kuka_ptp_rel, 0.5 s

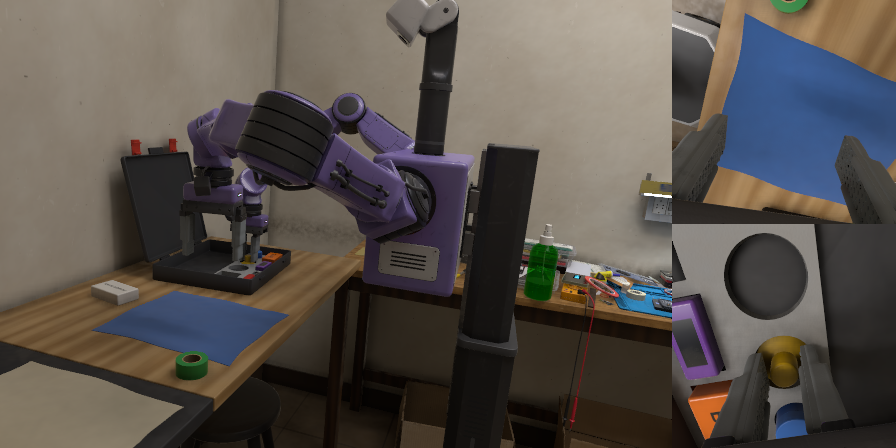R joints 128 14 23 91 -22 -55 132, 544 -182 833, 0 0 -100, 100 7 0, 26. L joints 151 66 41 127 -35 -103 1, 389 264 978, 0 -1 -100, 99 15 -1, 84. Torso joints 681. Base. Camera -71 1024 1226, 28 -94 -21, -95 -30 7

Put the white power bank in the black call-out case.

R: PTP_REL {A1 15.05, A2 7.92, A3 0.13, A4 12.50, A5 -0.04, A6 -7.24, A7 -0.85}
L: PTP_REL {A1 -15.16, A2 -20.30, A3 2.53, A4 -23.61, A5 -1.70, A6 18.90, A7 13.20}
L: GRIP(84.4)
